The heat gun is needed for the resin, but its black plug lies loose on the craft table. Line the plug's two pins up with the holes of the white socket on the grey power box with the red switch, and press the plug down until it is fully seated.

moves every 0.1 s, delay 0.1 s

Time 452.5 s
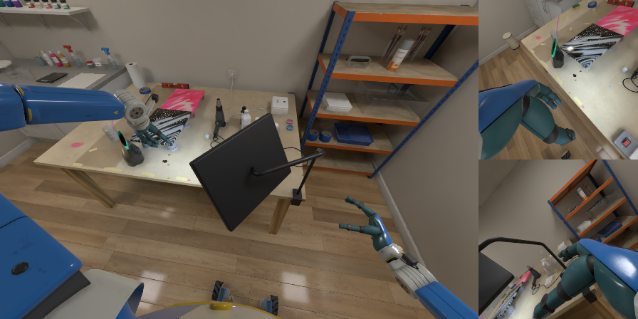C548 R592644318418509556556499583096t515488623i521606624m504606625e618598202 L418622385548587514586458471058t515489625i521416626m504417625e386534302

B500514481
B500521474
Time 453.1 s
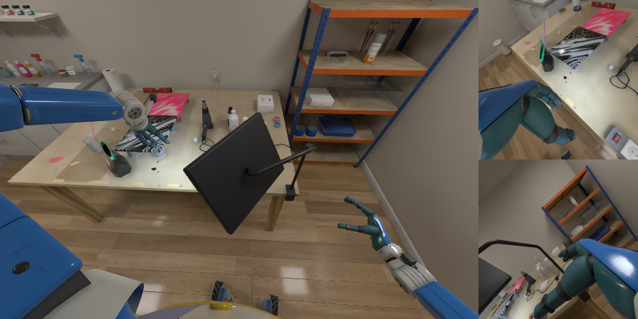C548 R590645318417509556556499583096t515488623i521606624m504606625e615598203 L416622385547587514586458471058t515489625i521416626m504417625e383534302

B500546440
B500550434
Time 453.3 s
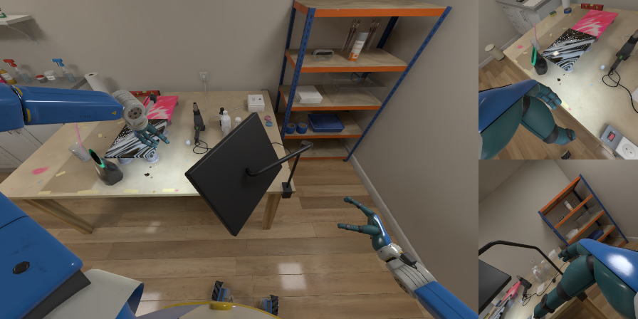C548 R590644318418509556556499583096t515488623i521606624m504606625e616598202 L416622385547587514586458471058t515489625i521416626m504417625e384534302

B500554429
B501558424
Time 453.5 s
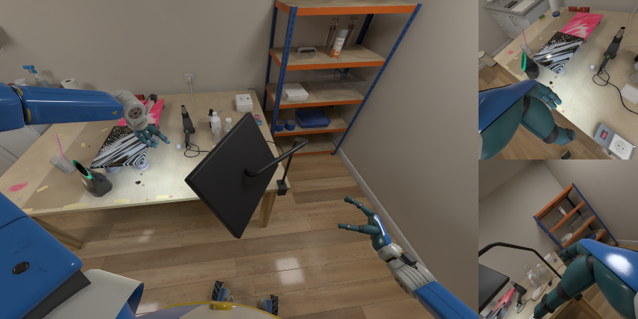C548 R590645318417509556556499583096t515488623i521606624m504606625e615598202 L417622385547587514586458471058t515489625i521416626m504417625e384534301

B501561422
B501562419
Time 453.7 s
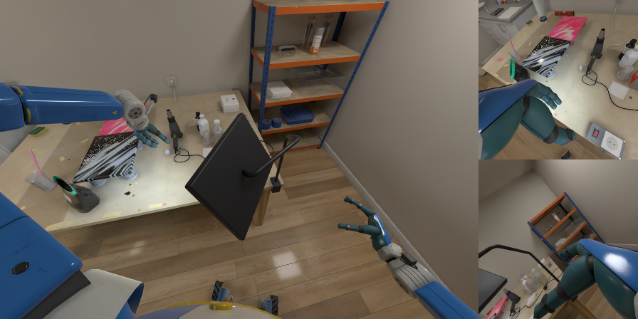C548 R590645318417509556556499583096t515488623i521606624m504606625e615598203 L417622385547587514586458471058t515489625i521416626m504417625e384534302

B501565415
B502567412
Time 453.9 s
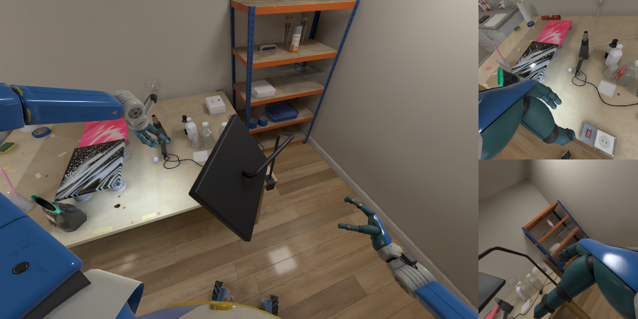C548 R591644318417509556556499583096t515488623i521606624m504606625e616598203 L417622385547587514586458471058t515489625i521416626m504417625e384534302

B502568411
B502567412
